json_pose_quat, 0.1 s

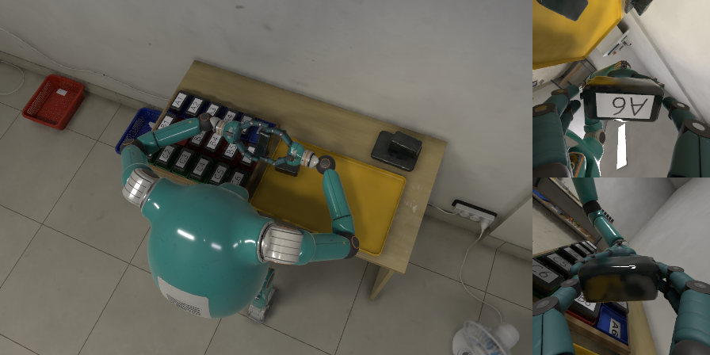R 423 -6 212, 1 100 -1, 71 0 70, 94, tips 0 -58 145, 12 53 147, -12 53 146. L 423 24 206, -2 -100 1, 72 -1 70, 117, tips 0 68 145, 12 -66 147, -12 -66 147. Base. Camera -327 -438 1753, 36 22 -90, 40 -91 -6
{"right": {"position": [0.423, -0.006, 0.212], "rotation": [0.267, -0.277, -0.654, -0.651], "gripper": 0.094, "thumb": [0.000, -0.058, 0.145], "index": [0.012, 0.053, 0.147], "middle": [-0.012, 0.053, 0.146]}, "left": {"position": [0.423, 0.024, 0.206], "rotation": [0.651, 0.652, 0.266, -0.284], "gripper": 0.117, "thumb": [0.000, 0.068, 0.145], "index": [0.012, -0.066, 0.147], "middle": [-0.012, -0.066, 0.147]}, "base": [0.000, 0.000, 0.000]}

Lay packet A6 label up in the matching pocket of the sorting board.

{"right": {"gripper": 0.079, "thumb": [0.000, -0.043, 0.146], "index": [0.012, 0.043, 0.147], "middle": [-0.012, 0.042, 0.147]}, "left": {"position": [0.425, 0.023, 0.207], "rotation": [0.655, 0.650, 0.262, -0.282], "gripper": 0.096, "thumb": [0.000, 0.055, 0.146], "index": [0.012, -0.055, 0.147], "middle": [-0.012, -0.055, 0.147]}}
